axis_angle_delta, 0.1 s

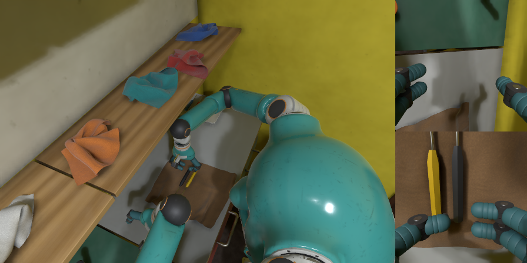R 395 -186 850, 1 1 -100, 99 -15 0, 20, tips 0 -19 129, 12 18 131, -12 18 131. L 437 124 951, 57 0 -82, 80 -20 56, 79, tips 0 49 145, 12 -47 147, -12 -48 147. Base. Camera 156 351 1659, 22 -67 -71, -97 -24 -7

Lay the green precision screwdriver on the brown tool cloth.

right position: 0.0 -3.9 0.5; rotation: -0.11 0.20 -0.97 1.4; thumb: 0.0 0.0 0.0; index: 0.0 0.0 0.0; middle: 0.0 0.0 0.0
left position: 0.0 0.0 0.0; rotation: 0.77 0.36 -0.53 0.2; gripper: 7.9; thumb: 0.0 0.0 0.0; index: 0.0 0.0 0.0; middle: 0.0 0.0 0.0
base: 0.0 0.0 0.0
